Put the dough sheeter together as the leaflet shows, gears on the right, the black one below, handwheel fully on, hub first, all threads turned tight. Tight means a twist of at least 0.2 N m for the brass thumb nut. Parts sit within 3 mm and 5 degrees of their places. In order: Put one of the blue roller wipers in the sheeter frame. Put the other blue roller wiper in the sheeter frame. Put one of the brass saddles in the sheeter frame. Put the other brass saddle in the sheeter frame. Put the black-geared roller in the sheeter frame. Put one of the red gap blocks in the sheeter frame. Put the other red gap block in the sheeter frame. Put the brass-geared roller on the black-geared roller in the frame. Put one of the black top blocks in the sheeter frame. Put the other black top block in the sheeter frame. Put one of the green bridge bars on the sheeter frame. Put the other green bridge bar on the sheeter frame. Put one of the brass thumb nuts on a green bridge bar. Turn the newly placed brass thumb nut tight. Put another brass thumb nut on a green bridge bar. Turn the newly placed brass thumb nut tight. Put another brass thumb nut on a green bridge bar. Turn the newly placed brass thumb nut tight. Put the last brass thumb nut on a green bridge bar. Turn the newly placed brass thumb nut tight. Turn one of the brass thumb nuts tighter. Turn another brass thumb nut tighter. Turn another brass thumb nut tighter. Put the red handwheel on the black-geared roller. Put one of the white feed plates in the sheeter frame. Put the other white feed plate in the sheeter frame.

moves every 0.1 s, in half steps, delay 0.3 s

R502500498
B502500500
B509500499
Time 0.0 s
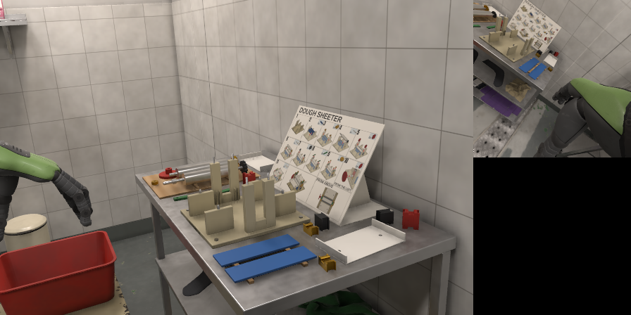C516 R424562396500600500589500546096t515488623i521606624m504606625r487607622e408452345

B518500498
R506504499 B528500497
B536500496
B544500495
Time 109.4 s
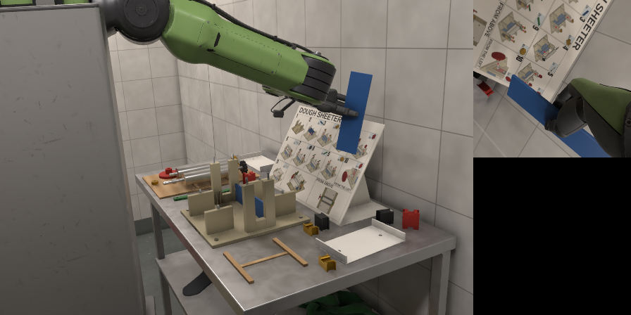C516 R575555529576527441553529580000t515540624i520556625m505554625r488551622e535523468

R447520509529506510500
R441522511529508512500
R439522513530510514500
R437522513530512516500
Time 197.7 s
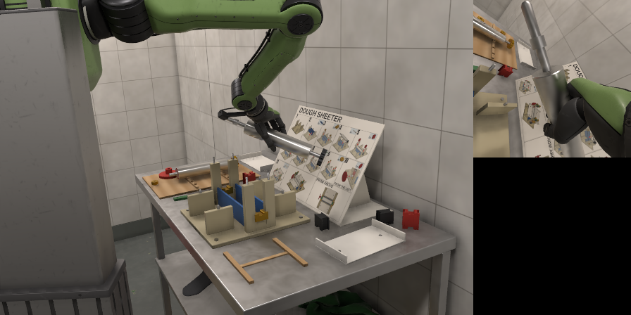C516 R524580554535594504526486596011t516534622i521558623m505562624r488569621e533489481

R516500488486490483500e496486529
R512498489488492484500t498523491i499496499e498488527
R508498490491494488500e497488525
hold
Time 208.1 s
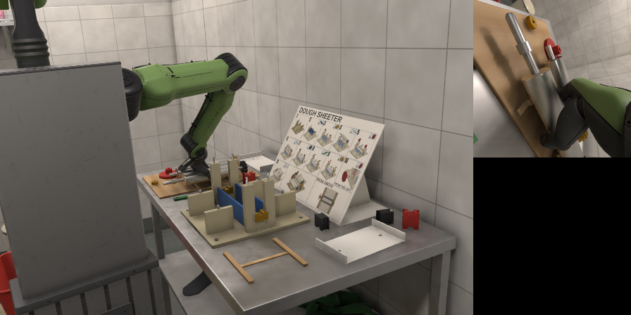C516 R467625621547583531447498585052t514514624i521581625m504580624r487582622e493526557

hold
hold
R504498499
hold
hold
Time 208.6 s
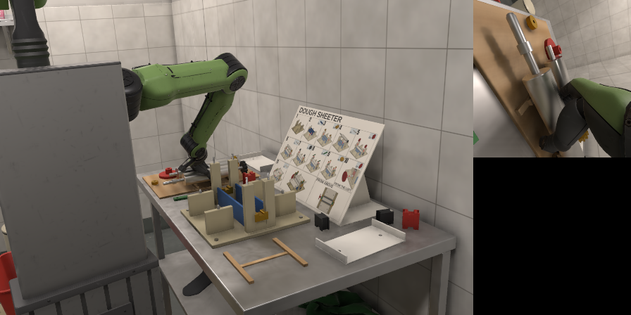C516 R467625621547583531447499585053t514513624i521581625m504581625r488581621e493526557

hold
R502496498e495492505
R502486498e495482505
R502470498e497468503
R501454496e503464497
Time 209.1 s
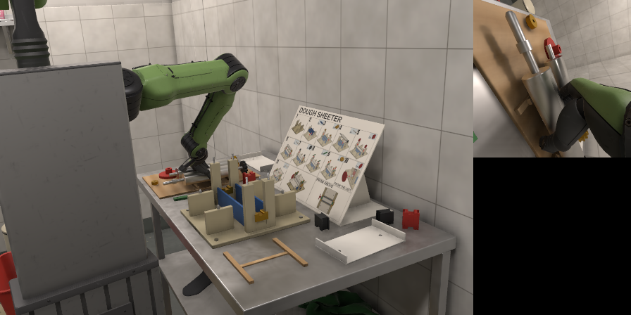C516 R468625622547583531447498585053t514513624i521580625m504581625r488581621e494527556

R501444496e508462490
R501444496e507460492
R502448498e502458498
R503452497e498454502
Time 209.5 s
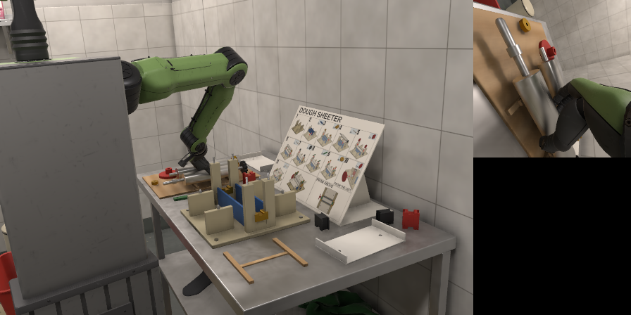C516 R467619622547583531447498585053t514513624i521580625m504581625r488581621e494521556

R503452497e497454503
R501456496e492450510
R501470496e485452515
Re488474513
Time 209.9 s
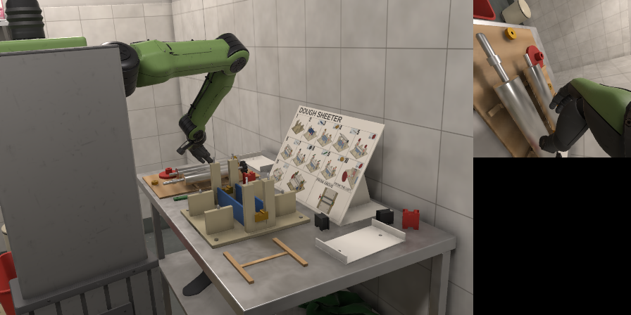C516 R467607622547582532447497585053t514513624i521580625m504581625r488581621e495509555

hold
hold
hold
hold
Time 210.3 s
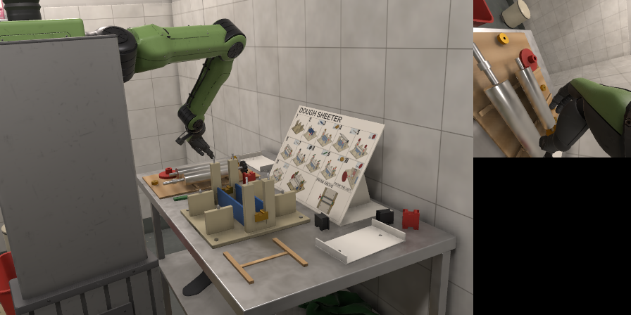C516 R467602621547583531447499585053t514513624i521580625m504581625r488581621e493504557

R502504500497500507500t501499500i500502500m500502500r500502500
R503510503493500516500
R503514505489502523500
R505516505487504527500
